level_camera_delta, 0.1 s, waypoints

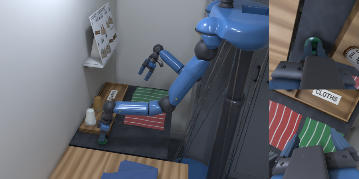R 103 918 1850, -44 88 -20, -41 0 91, 94. L -147 1069 1305, -20 98 0, 1 0 100, 17. Base. Camera 1101, 2 49 87, 100 -4 0

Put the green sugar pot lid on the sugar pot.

R499500499500500500500 L501467501501501500493 B501500500
